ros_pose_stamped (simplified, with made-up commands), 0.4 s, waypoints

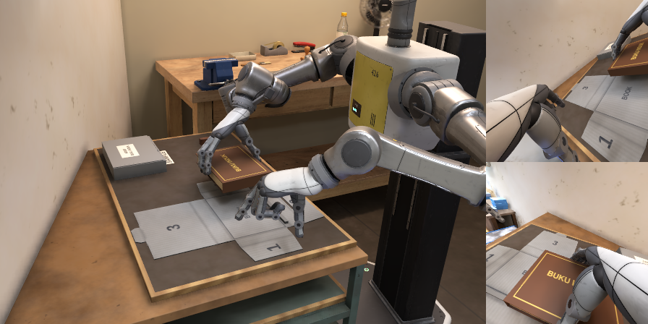R 543 135 88, -16 35 -92, 98 19 -10, 104, tips 8 -14 130, 25 127 124, 6 128 124, -11 129 120. L 541 437 107, 18 -13 -98, -93 31 -21, 74, tips 9 10 133, 17 -112 134, 7 -47 80, -10 -43 71. Base. Camera 778 1190 605, -21 -88 -42, -97 23 2
right_pose: {position: {x: 0.5433, y: 0.1346, z: 0.0885}, orientation: {x: -0.631, y: -0.751, z: -0.084, w: 0.176}}
right_gripper: {position: 0.1037}
right_thumb: {thumb_x: 0.0084, thumb_y: -0.0140, thumb_z: 0.1301}
right_index: {index_x: 0.0249, index_y: 0.1273, index_z: 0.1243}
right_middle: {middle_x: 0.0065, middle_y: 0.1282, middle_z: 0.1242}
right_ring: {ring_x: -0.0113, ring_y: 0.1293, ring_z: 0.1202}
left_pose: {position: {x: 0.5408, y: 0.4373, z: 0.1074}, orientation: {x: -0.579, y: 0.808, z: -0.103, w: 0.035}}
left_gripper: {position: 0.0737}
left_thumb: {thumb_x: 0.0087, thumb_y: 0.0101, thumb_z: 0.1330}
left_index: {index_x: 0.0166, index_y: -0.1121, index_z: 0.1342}
left_middle: {middle_x: 0.0071, middle_y: -0.0475, middle_z: 0.0805}
left_ring: {ring_x: -0.0104, ring_y: -0.0434, ring_z: 0.0714}
base: {forward: 0.0000, left: 0.0000, turn_left: 0.000}

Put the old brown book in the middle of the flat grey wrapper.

right_pose: {position: {x: 0.5410, y: 0.2189, z: 0.0698}, orientation: {x: -0.631, y: -0.751, z: -0.088, w: 0.176}}
right_thumb: {thumb_x: 0.0044, thumb_y: 0.0065, thumb_z: 0.1341}
right_index: {index_x: 0.0241, index_y: 0.1145, index_z: 0.1286}
right_middle: {middle_x: 0.0075, middle_y: 0.1212, middle_z: 0.1262}
right_ring: {ring_x: -0.0112, ring_y: 0.1278, ring_z: 0.1208}
left_pose: {position: {x: 0.5408, y: 0.4371, z: 0.1074}, orientation: {x: -0.579, y: 0.808, z: -0.103, w: 0.035}}
left_gripper: {position: 0.0734}
left_thumb: {thumb_x: 0.0088, thumb_y: 0.0099, thumb_z: 0.1331}
left_index: {index_x: 0.0169, index_y: -0.1124, index_z: 0.1348}
left_middle: {middle_x: 0.0069, middle_y: -0.0467, middle_z: 0.0808}
left_ring: {ring_x: -0.0111, ring_y: -0.0436, ring_z: 0.0721}
base: {forward: 0.0002, left: 0.0001, turn_left: 0.000}
